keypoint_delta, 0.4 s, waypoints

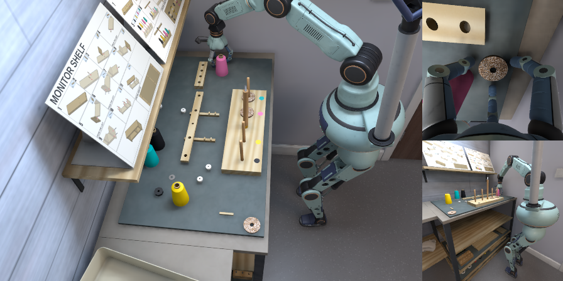R -53 1160 1395, -1 100 1, 55 0 84, 71, tips 0 -44 147, 38 22 147, -38 22 147. Base. Camera 2053, -6 79 61, 100 8 0

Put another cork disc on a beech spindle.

R500503500503499505496499494t500506500i495497500m505497500 B500500500
